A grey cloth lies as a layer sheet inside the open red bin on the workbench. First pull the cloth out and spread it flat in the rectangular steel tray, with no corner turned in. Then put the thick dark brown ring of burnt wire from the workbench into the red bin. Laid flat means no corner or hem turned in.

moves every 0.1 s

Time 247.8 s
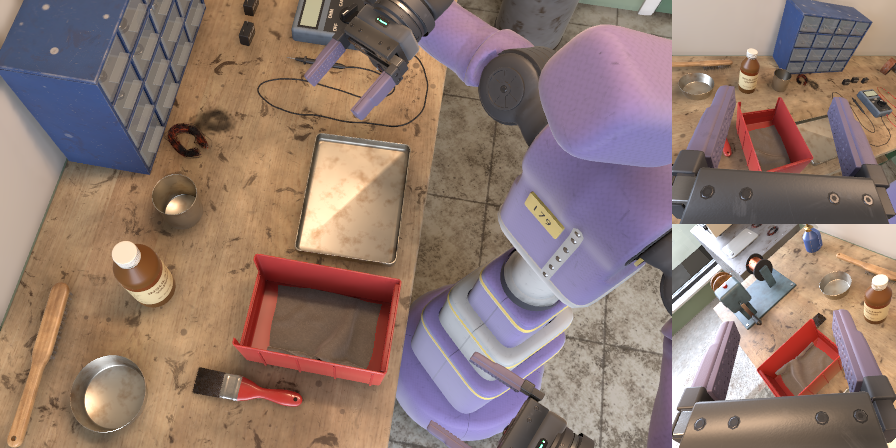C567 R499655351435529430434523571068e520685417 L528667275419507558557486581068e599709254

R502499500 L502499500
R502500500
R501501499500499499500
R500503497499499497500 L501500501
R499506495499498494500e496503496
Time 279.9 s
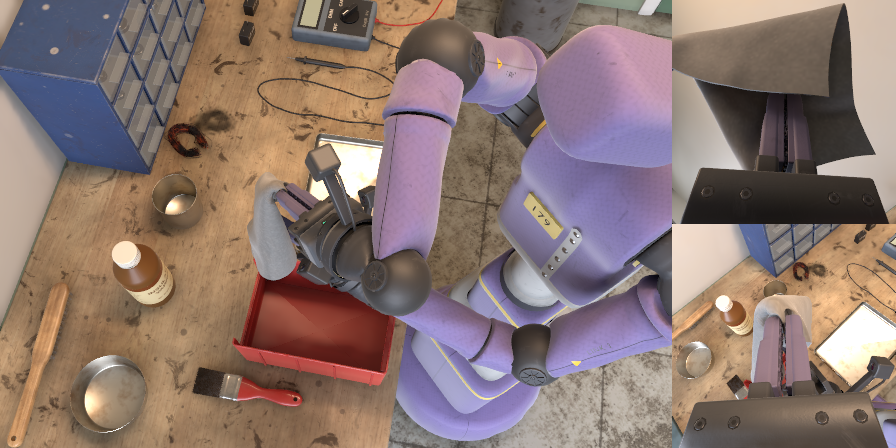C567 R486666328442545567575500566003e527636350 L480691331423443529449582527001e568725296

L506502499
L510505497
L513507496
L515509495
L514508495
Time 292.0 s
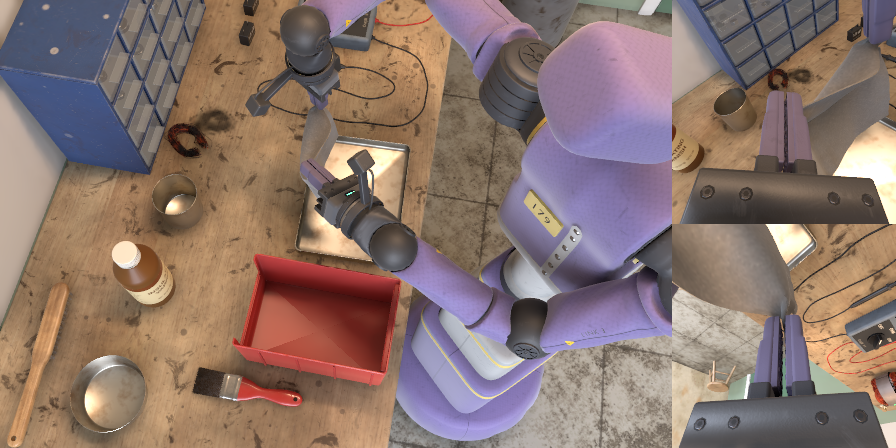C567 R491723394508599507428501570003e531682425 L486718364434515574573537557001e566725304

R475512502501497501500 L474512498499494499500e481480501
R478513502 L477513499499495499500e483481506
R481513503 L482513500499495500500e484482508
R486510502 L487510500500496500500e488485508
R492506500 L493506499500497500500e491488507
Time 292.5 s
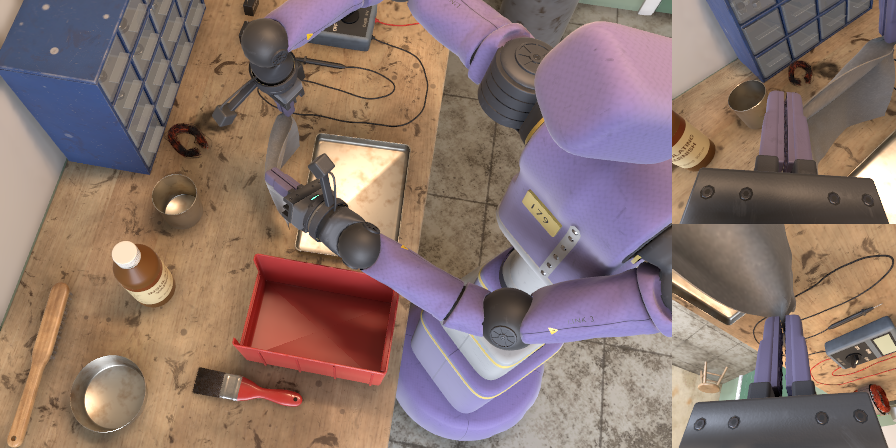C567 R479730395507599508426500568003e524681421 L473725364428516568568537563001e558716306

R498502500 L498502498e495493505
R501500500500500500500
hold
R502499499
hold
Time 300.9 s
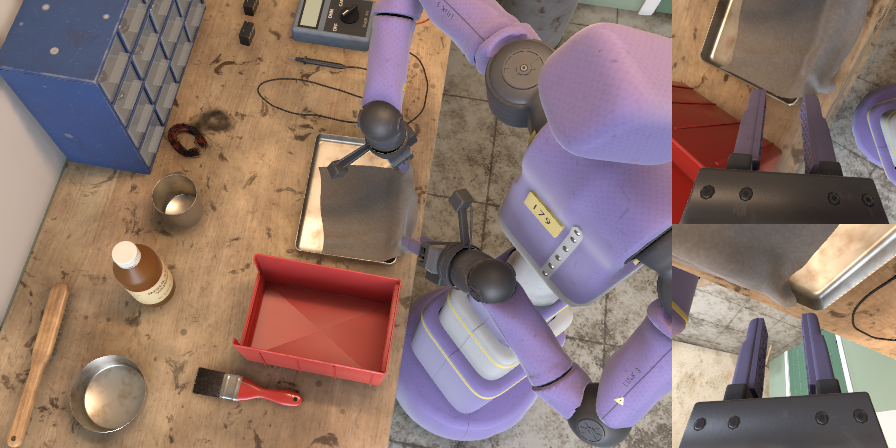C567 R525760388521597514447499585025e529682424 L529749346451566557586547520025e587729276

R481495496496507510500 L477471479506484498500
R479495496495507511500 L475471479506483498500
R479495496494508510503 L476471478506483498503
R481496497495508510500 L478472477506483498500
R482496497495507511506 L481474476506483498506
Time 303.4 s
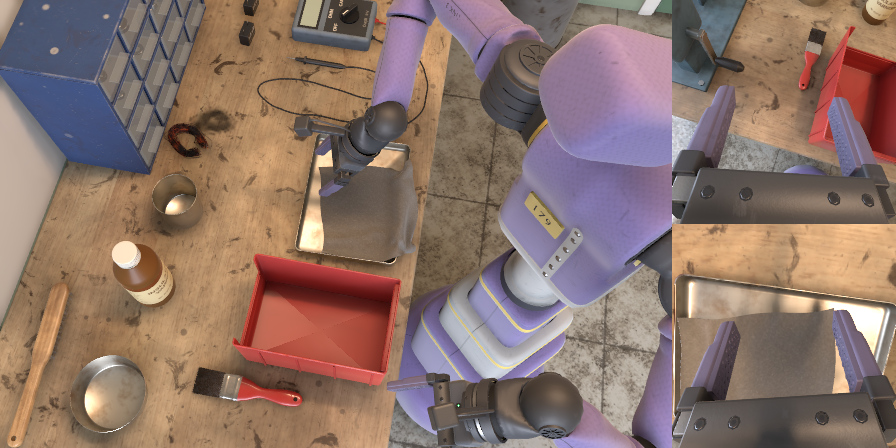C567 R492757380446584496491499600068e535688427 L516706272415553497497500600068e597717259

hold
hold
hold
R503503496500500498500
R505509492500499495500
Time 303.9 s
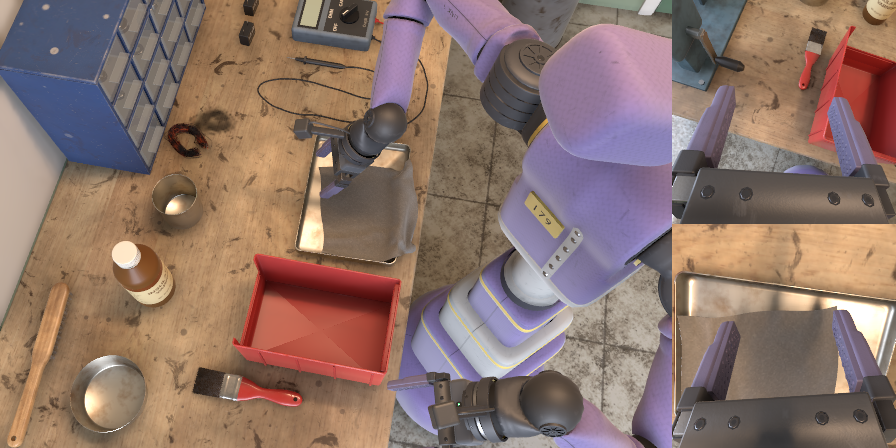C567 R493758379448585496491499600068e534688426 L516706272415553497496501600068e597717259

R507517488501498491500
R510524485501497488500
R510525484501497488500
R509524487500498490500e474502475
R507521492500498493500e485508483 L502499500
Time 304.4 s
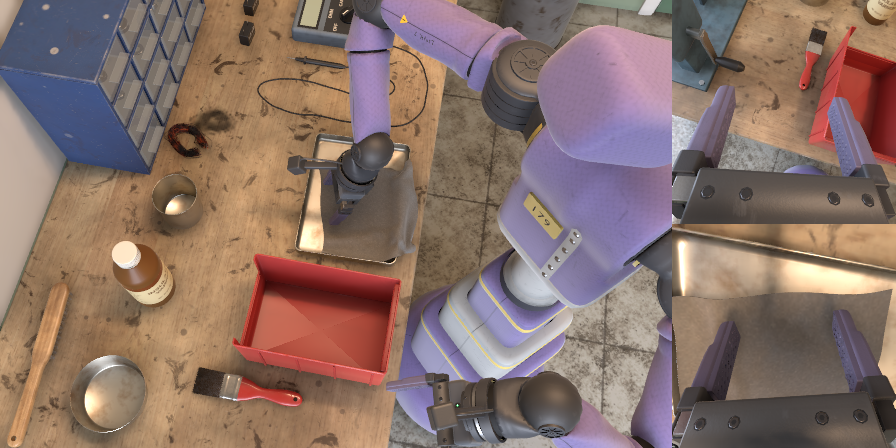C567 R497771372466594495486500599068e516685414 L516706272415553497496501600068e597717259

R505516497e492508490
R503511499e495507493
R502507499e497506495
R501502499500500500500e498502497
hold
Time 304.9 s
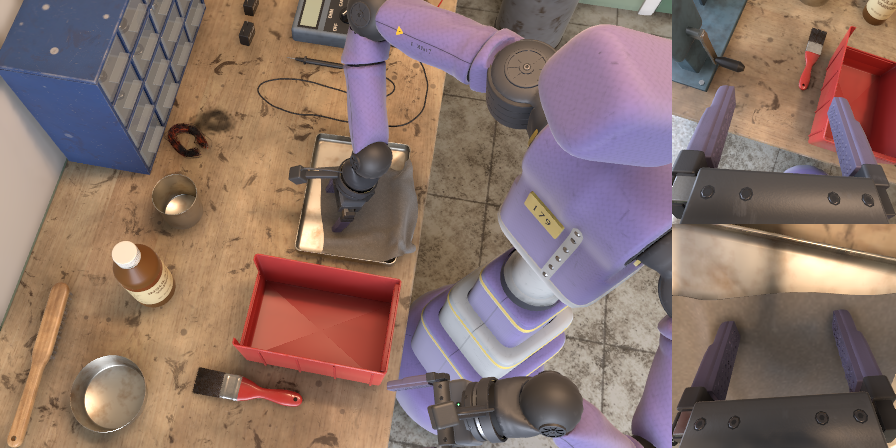C567 R497776371468594495485500599068e514689411 L516706272415553497496501600068e597717259

hold
hold
R500500502500501500500
R498500504500502500500
R496500506500504500500
R495500508500505500500
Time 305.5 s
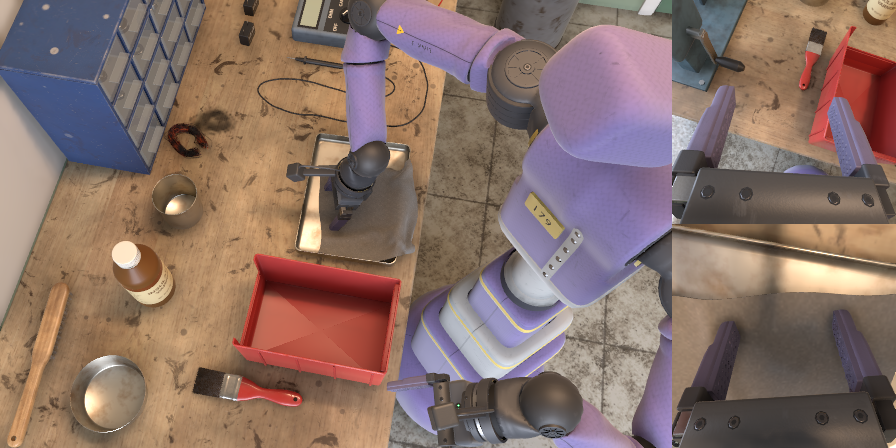C567 R496776373468595496489500599068e515688411 L516706272415553497496501600068e597717259

R494500510500506500500e504502504
R493500510500507501500e504503504
R494500510500507501500
R494500509500506500500
R495500507500504500500
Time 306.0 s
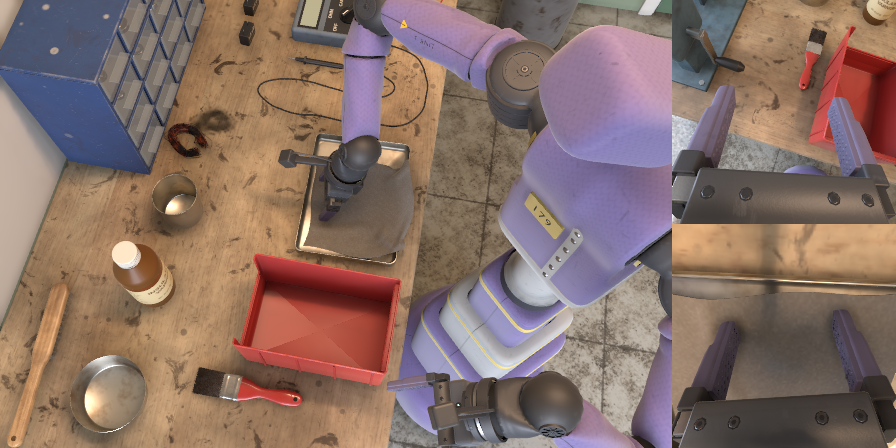C567 R493776377467595500501500600068e517689413 L516706272415553497496501600068e597717259

R497500505500503500500
hold
hold
hold
R499500503500500501500
R498500505500501501500
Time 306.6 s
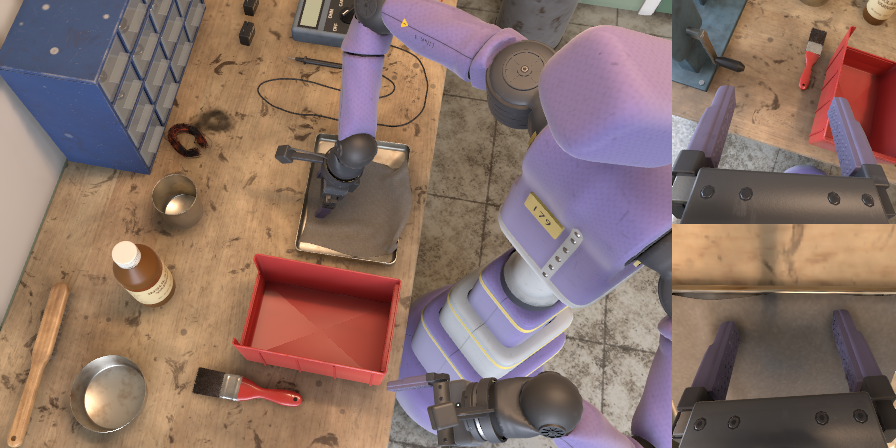C567 R491776379467594501503500600068e517688414 L516706272415553497496501600068e597717259

R498500505500501502500e503503502
R498500505500501502500
hold
hold
hold
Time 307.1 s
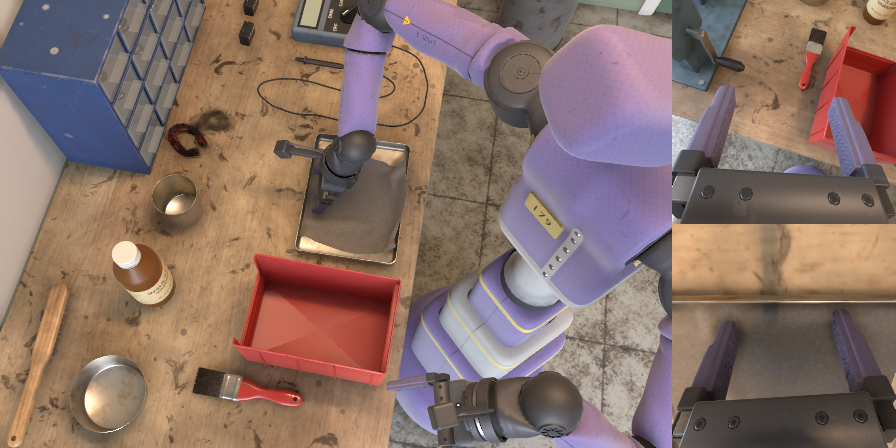C567 R490776380466594501505500600068e518689415 L516706272415553497496501600068e597717259

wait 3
R502498500
R503495500
R503487500
R503480501
R498475502500502501500
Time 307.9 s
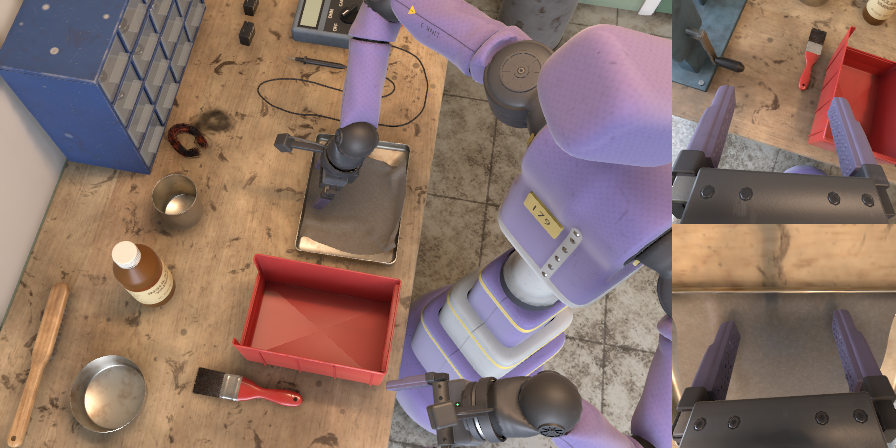C567 R491769381465594501505500600068e521687418 L516706272415553497496501600068e597717259

R491472505501504503500
R479472510502507505500
R468473514503510507500
R463474516503511508500
R461474517503512509500
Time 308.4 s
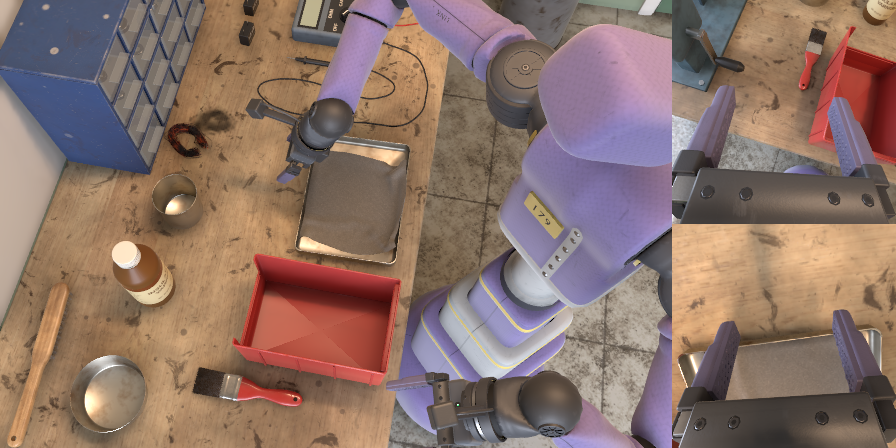C567 R475755388456589511521498598068e524683421 L516706272415553497496501600068e597717259

R461474518504512509500
R461473518504512509500
R461473518503513510500
R461473518503513510500
R461473518504512509500
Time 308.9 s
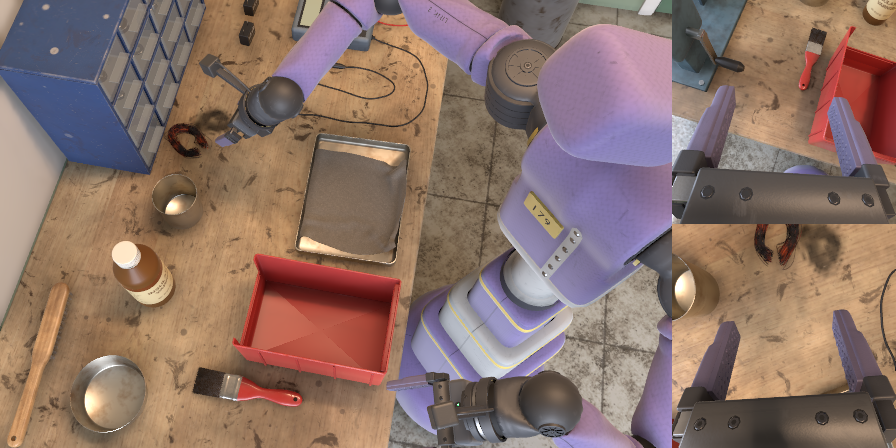C567 R452741398447580528544498590068e520683417 L516706272415553497496501600068e597717259

R461473517504512509500
R463474517504512510500
R467475515504511509500
R476480511503508507500
R485487507502505505500
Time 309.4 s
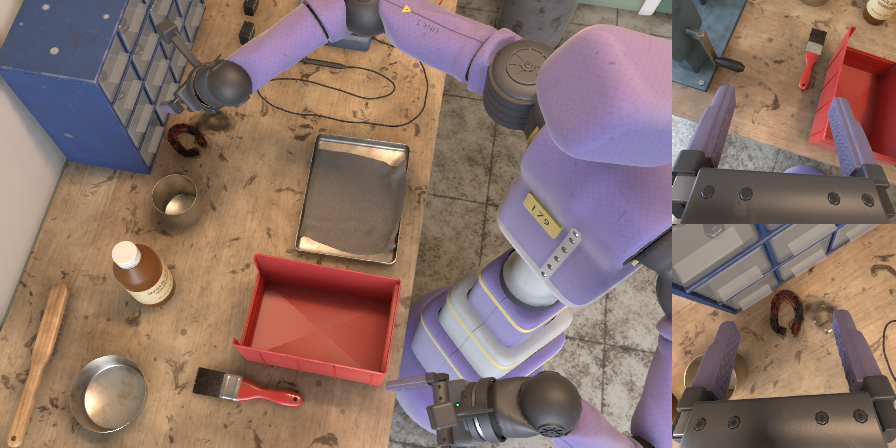C567 R434730406444571543560500580068e512683408 L516706272415553497496501600068e597717259

R494493504
hold
hold
hold
R501500499 L502501500
R501506499e497508496 L501507500e498506499
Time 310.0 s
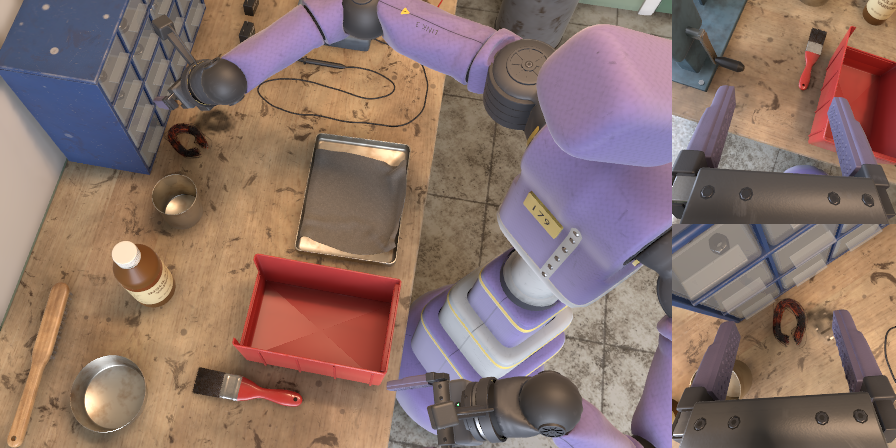C567 R433729406443570544561500579068e511683407 L516706272415553497496501600068e597717259

R502513500e498519497 L501514499e498513498
R502519500e499526498 L502520499e499518498
R502524500e498529497 L502524500e501521499
R503524500e498528497 L502524500e500521499
R503522500e498526497 L502522500e499520499
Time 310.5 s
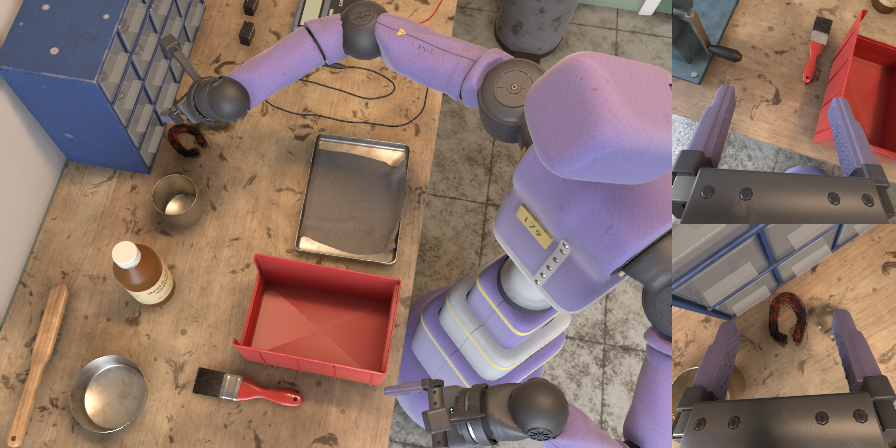C567 R433741406443570544561500579068e511696407 L516718272415553497496501600068e598727258

R502519500e498524497 L502520500e497519499
R502517499e498524497 L502518499e496519499
R502518499e498524497 L502519499e497519499
R502519500e498524497 L502519500e497519499
R502519500e498524497 L502519500e497519499
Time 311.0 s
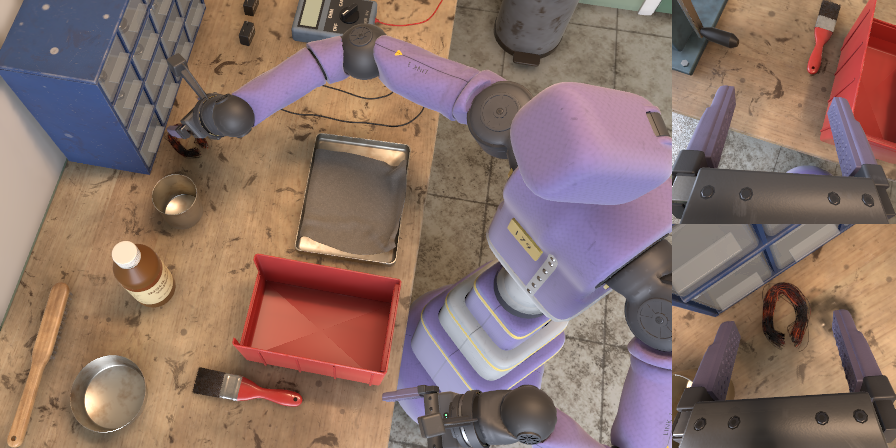C567 R433752406443570544561500579068e511709408 L516729272415553497496501600068e598738258

R502517500e498524497 L502518500e496518498
R502514500e498523498 L502515500e494517497
R502509500e498520498 L502509500e493513497
Re499511498
hold
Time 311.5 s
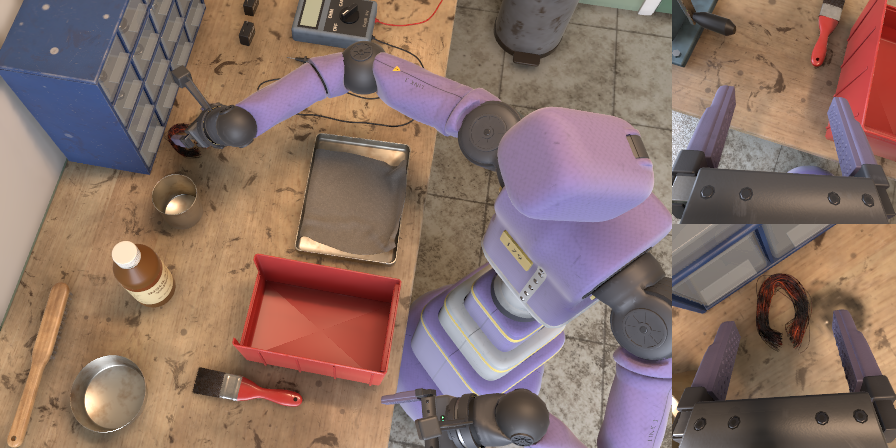C567 R433759406443570544561500579068e512719408 L516735272415553497496501600068e597745256

R502499500500501500500
hold
hold
R500505500
R498511501
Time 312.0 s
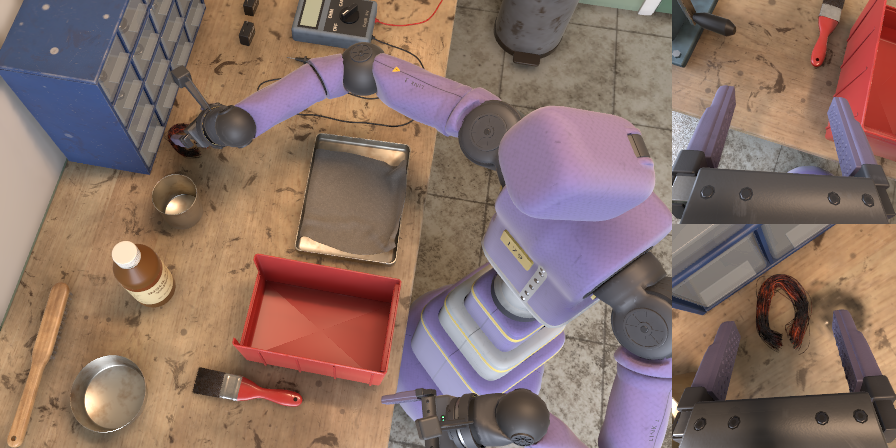C567 R433760406444570544562500579068e511719407 L516735272415553497496501600068e597745256

R494519503500501500500
R492526504500502500500
R492526504
R493522504500501501500
R495517505
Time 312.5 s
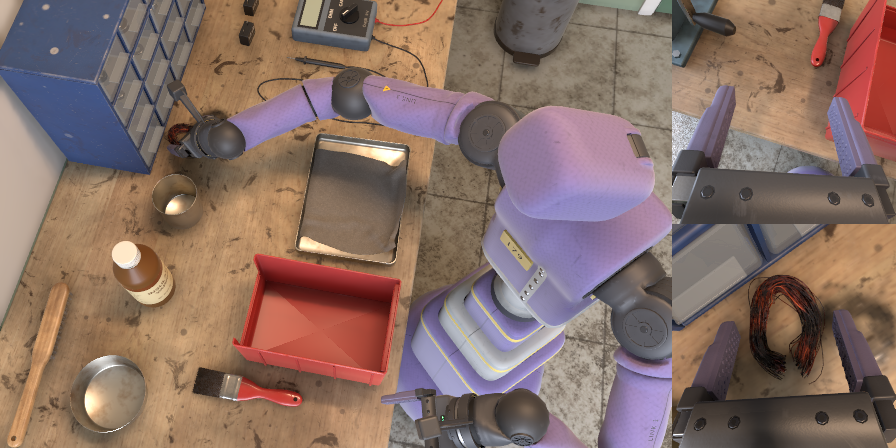C567 R427773409445570545564500577068e508726399 L516735272415553497496501600068e597745256

R497512504
R499506503
R500502502
L501500500
R500502501500500500500
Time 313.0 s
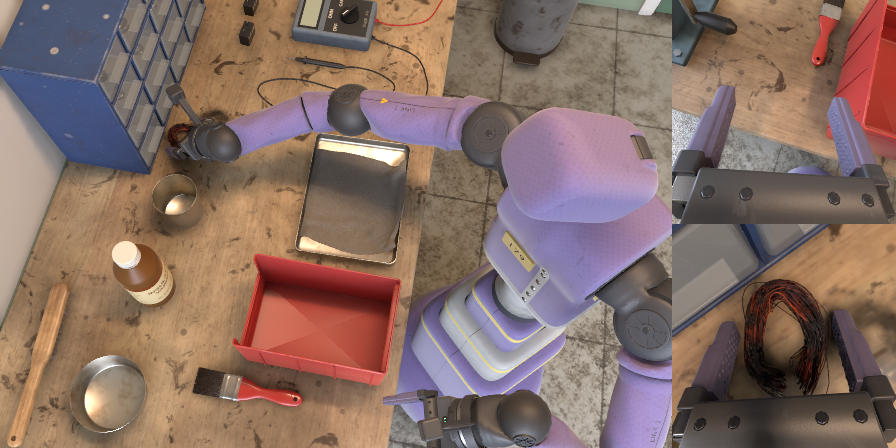C567 R426776410444569546564500577068e506728395 L516736271415553497496500600068e597745256

hold
R501502501500500500497
hold
R501502502500500500497
R501502502500500500497
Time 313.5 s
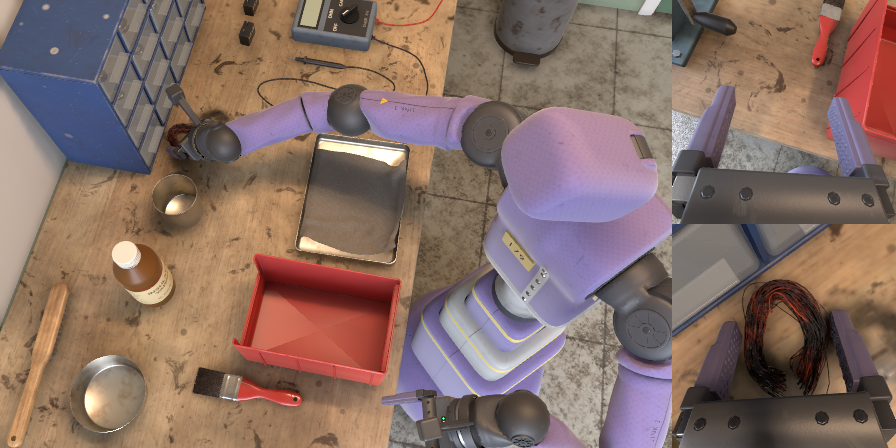C567 R426776410444569546564500577065e506728395 L516736271415553497496500600068e597745256

hold
R501502502500500500497
R501502502500500500497
R501502502500500500497
hold
R501502501500500500497
R501502501499500500497
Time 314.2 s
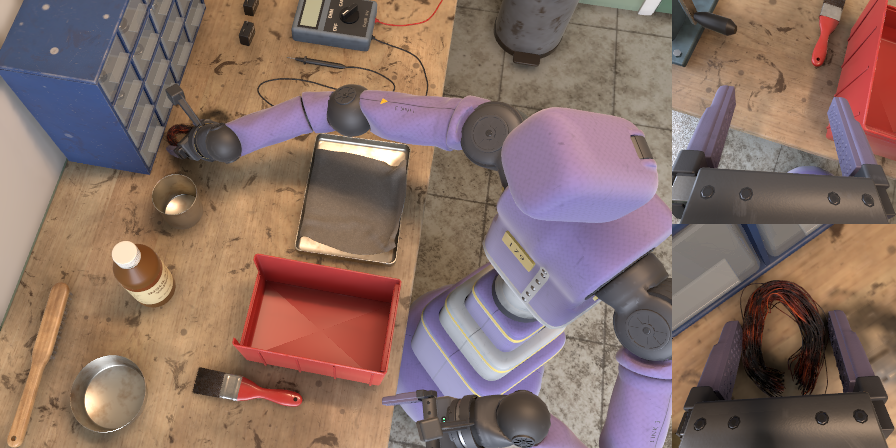C567 R426776410444569546564500577062e506728395 L516736271415553497496500600068e597745256

R501502501499500499497
R501502502500500500497
R501502501500500500497
R502502501500500500497
R502502501500500500497
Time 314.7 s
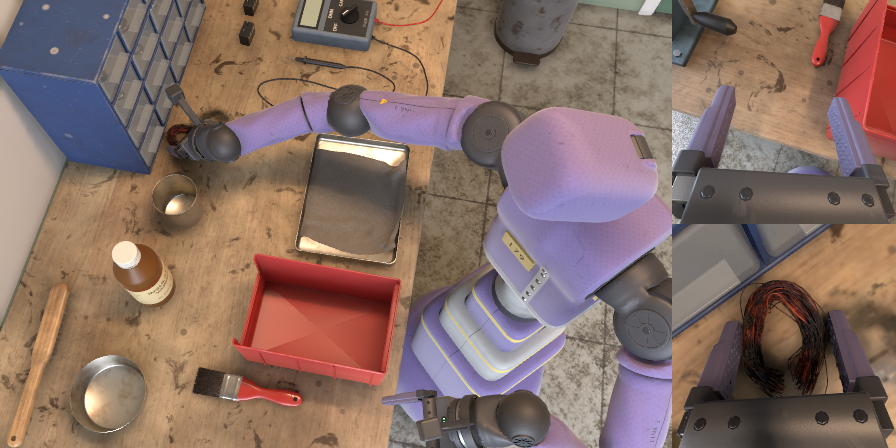C567 R426776410444569546564500577062e506728395 L516736271415553497496500600068e597745256

R502502501499500500497
R502502502499500499497
R502502501500500499497
hold
hold
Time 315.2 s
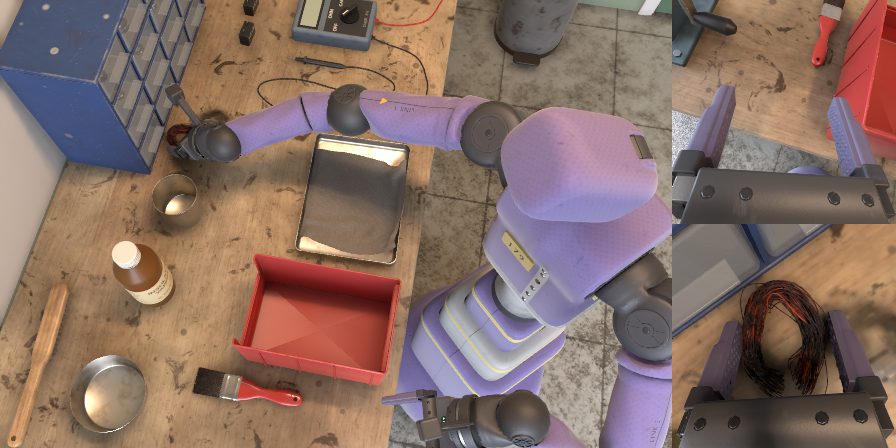C567 R426776410444569546563500577062e506728395 L516736271415553497496501600068e597745256

R504499501
R507496500
R513487499500501500500
R519478497
R522469495499500500500
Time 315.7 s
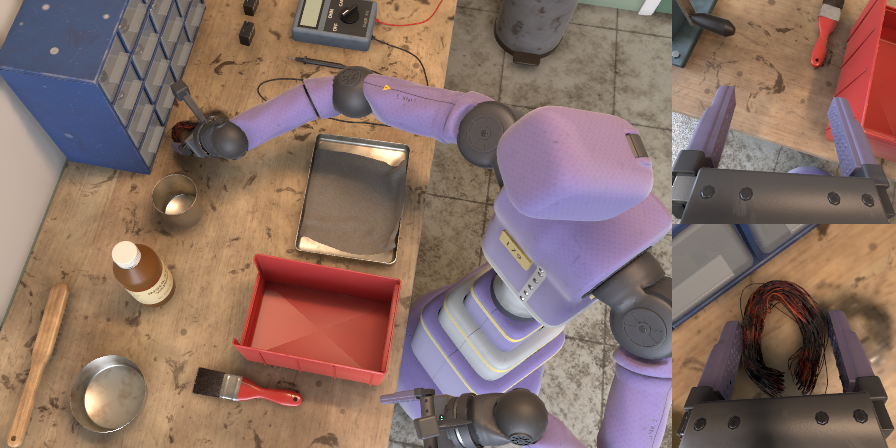C567 R430772409445569546564500577062e509725403 L516736272415553497496501600068e597745256

R522464492499499500497
R521461486499499499497
R520461479499498498497
R519463472498497497500
R520466467498497497497
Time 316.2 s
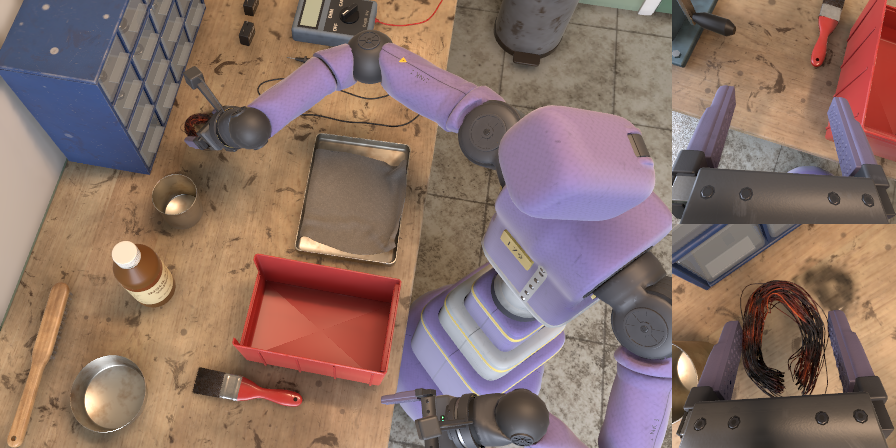C567 R441752400445572543561500579061e514716411 L516736272415553497496501600068e597745256

R522472462498497497497
R523478458497497497500
R523481456498497497500
R524483455498497498497
R525487453498496498500
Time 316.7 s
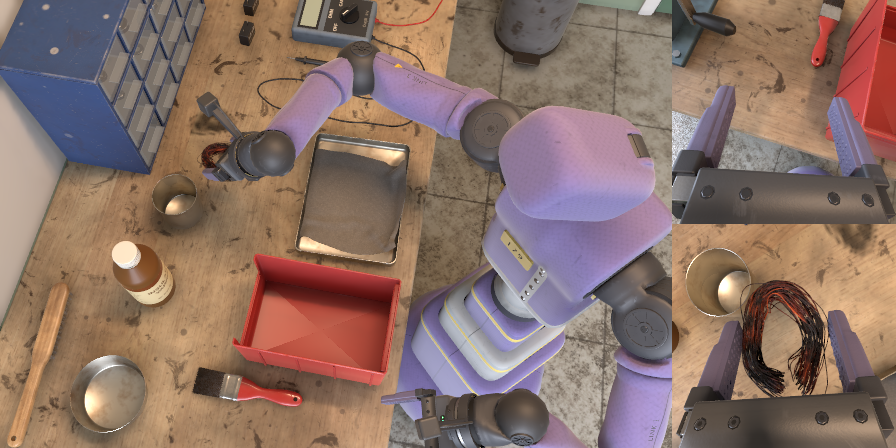C567 R453740377446576537556500583061e509717405 L516736272415553497496501600068e597745256

R525491453498496497500e484500473
R525494453498497497497e484490472
R526497452498497497497e485483470
R526498452498497497497e487479469
R526499453498497497497e489480466
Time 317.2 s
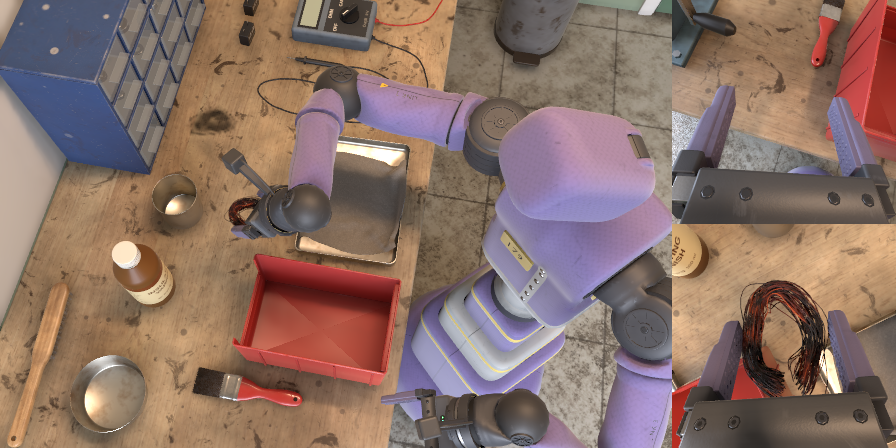C567 R466738351448580531551500586061e501711390 L516736272415553496496501600068e597745256

R526502454498497498497e491485463
R525506454498497498497e493489460
R524511456498498498500e496491459
R522517459499498498500e499491460
R518525468499498498500e501494468
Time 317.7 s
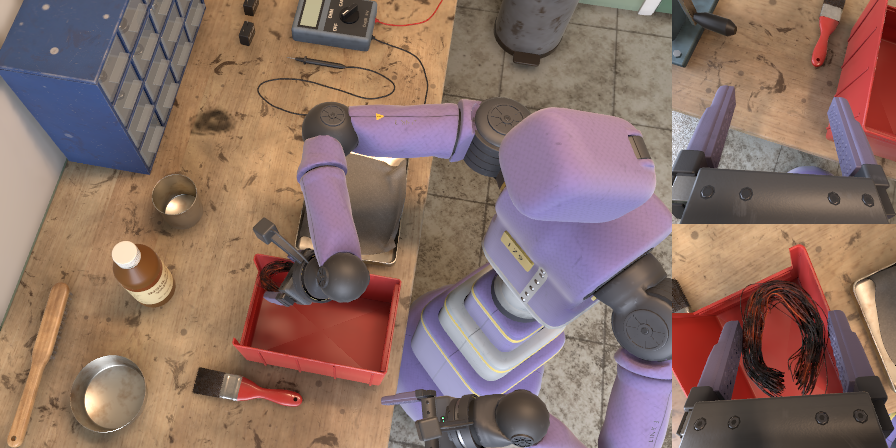C567 R479744326450582527547500588061e499705370 L516736271415553496496501600068e597745257

R513533479498498498497e501500477
R507539490e501510485
R503541497499499499500
R501539500
R501534501
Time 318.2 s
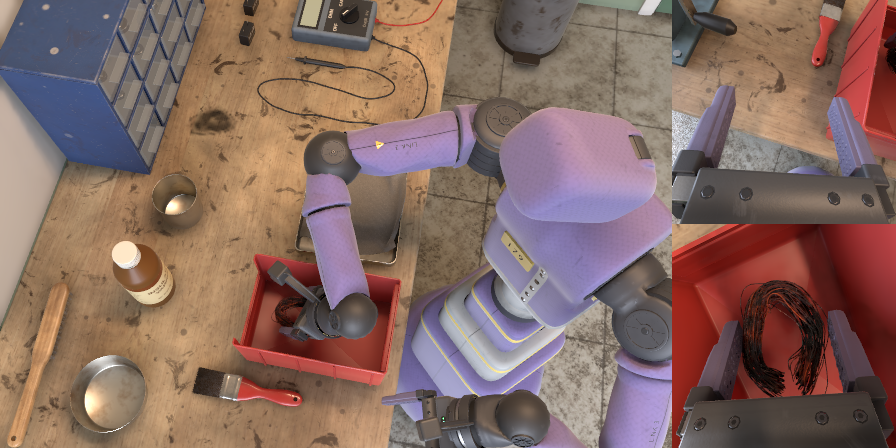C567 R482765320451584525545500589061e499711363 L516736271415553497496501600068e597745256

R501526501
R502518500
R502511501
R501506501
R501503501
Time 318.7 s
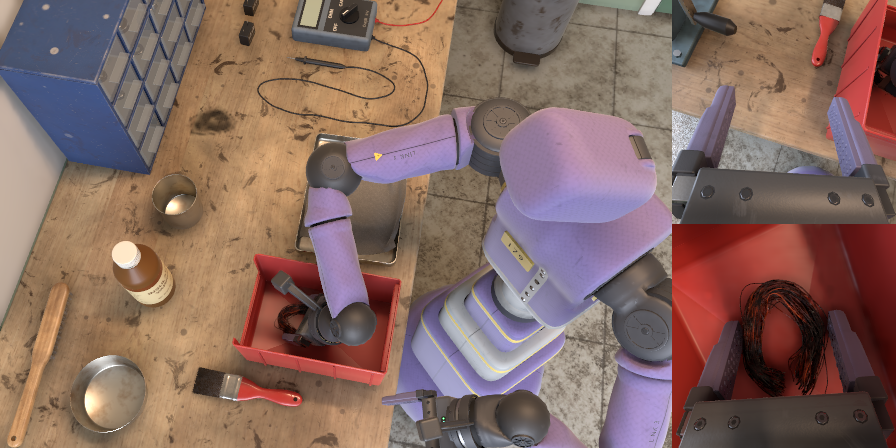C567 R482774320451584525545500589062e500716361 L516736271415553497496501600068e597745256

hold
hold
hold
R500499501500500500497
R500499501500500500507
R501499501
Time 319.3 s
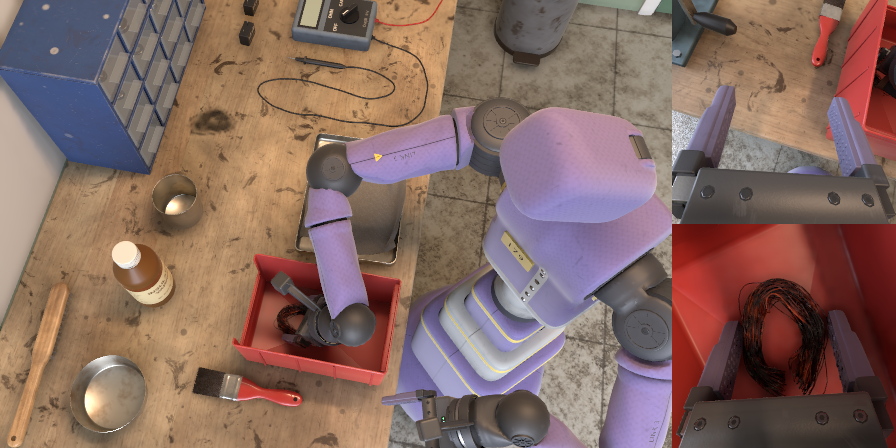C567 R482775320451584525545500589061e500716361 L516736271415553497496500600068e597745256

hold
hold
hold
hold
R501499501
R501496501
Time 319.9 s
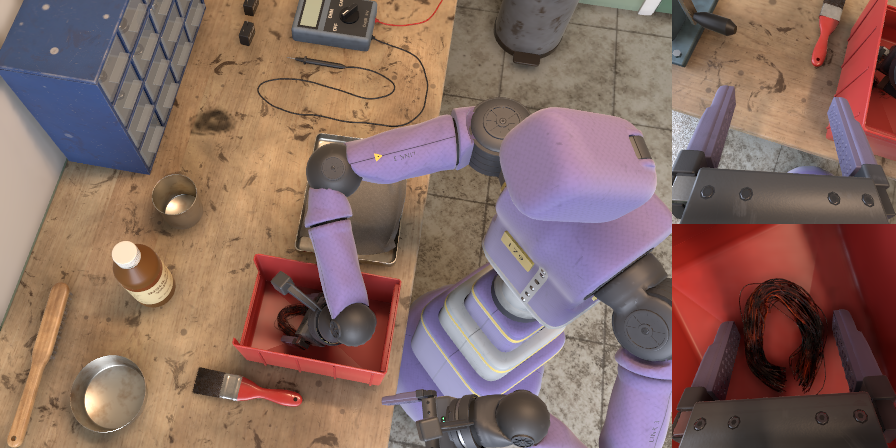C567 R482775320451584525545500589068e500716361 L516736271415553497496500600068e597745256

R501492501
R501485501
R501477501
R501469501
R501463502
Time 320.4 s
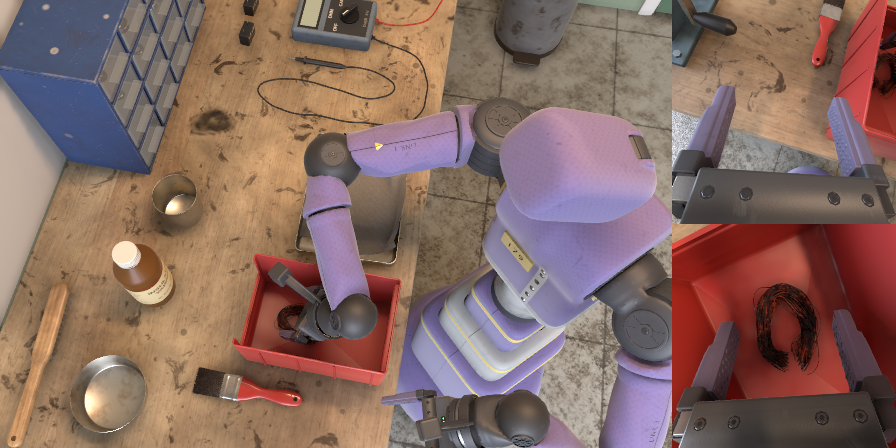C567 R482762320451584524545500589068e499711363 L516736271415553497496500600068e597745256

R502459502500501501500e500477502
R504458503e503469499
R509459507502500503500e505465501
R515462512503500504500e507465503
R521467516503500505500e509467504
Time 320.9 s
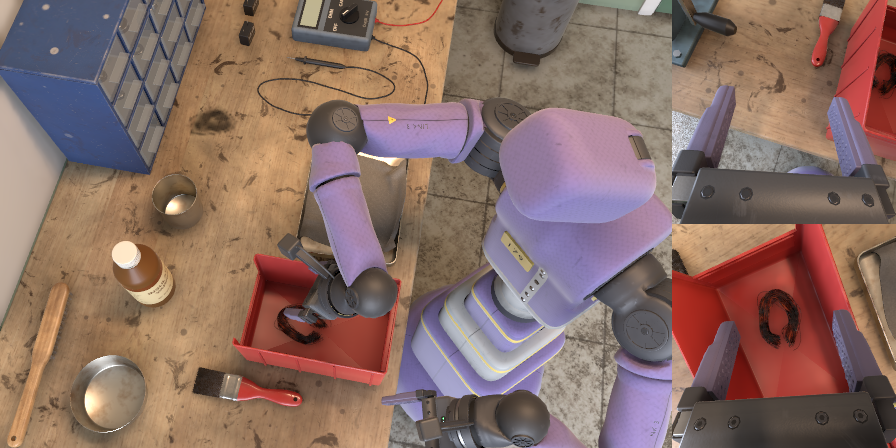C567 R487741324447581526545500589068e501694365 L516736271415553497496500600068e597745256

R523472518503500506500e511469504
R519479515503500504500e511474502
R513487510502501502500e509481500
R506493505501501501500e505490499
R502498502
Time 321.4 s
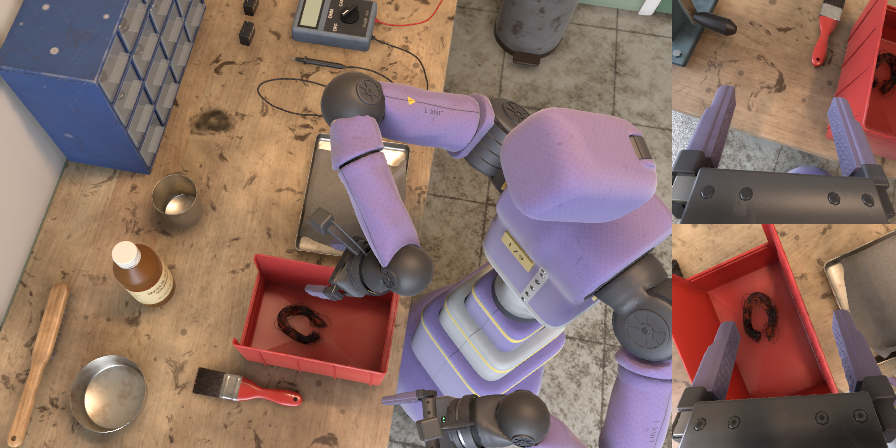C567 R494732329442577529545500589068e506681368 L516736271415553497496500600068e597745256

hold
hold
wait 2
R501499502
R501499503
R501500502
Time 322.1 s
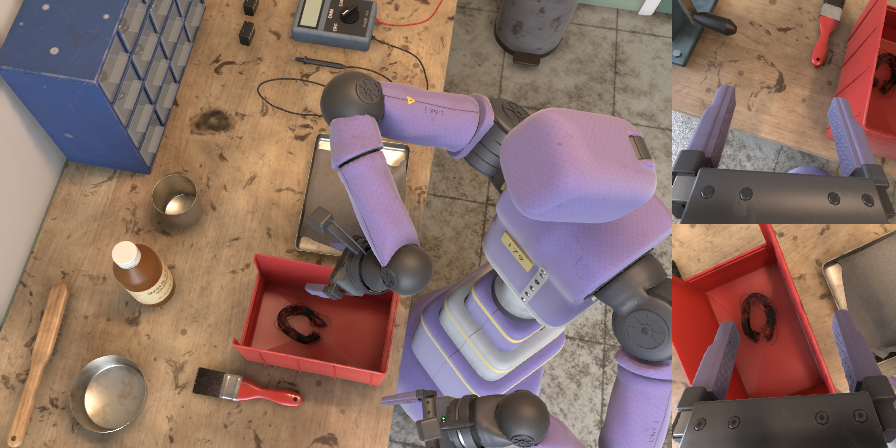C567 R494733330443577529545500589068e506681368 L516736271415553497496500600068e597745256

hold
hold
hold
hold
hold
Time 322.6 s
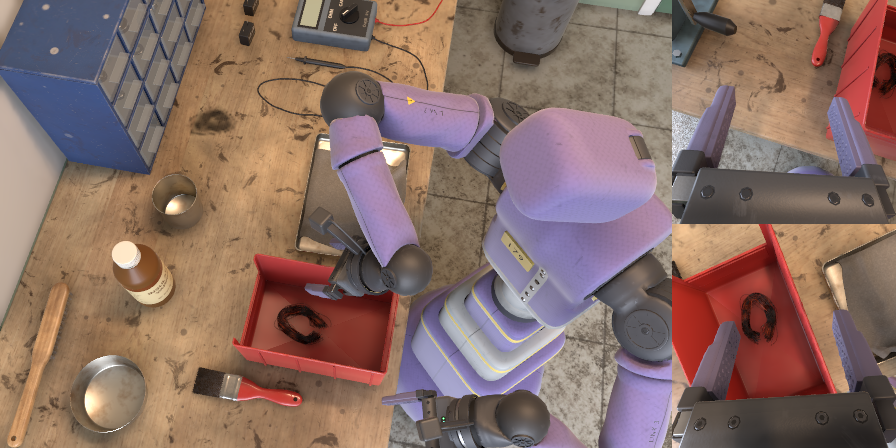C567 R494733330443577529545500589068e506682368 L516736271415553497496500600068e597745256

hold
hold
hold
hold
hold
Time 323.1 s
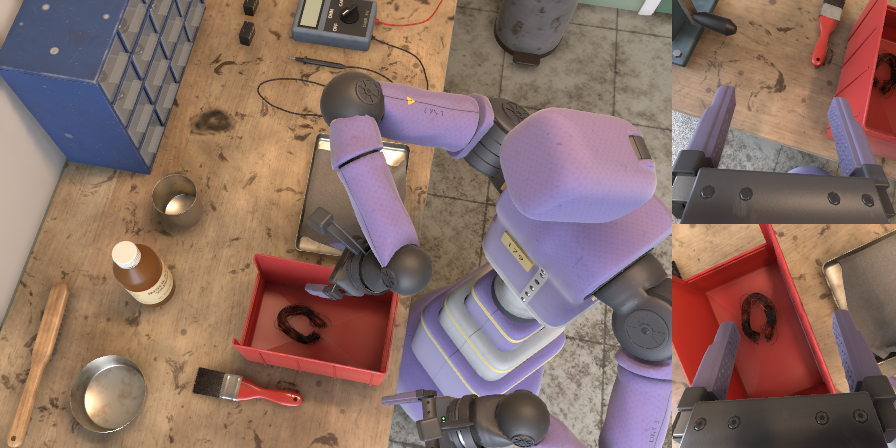C567 R494733330443577529545500589068e506682368 L516736271415553497496500600068e597745256

done
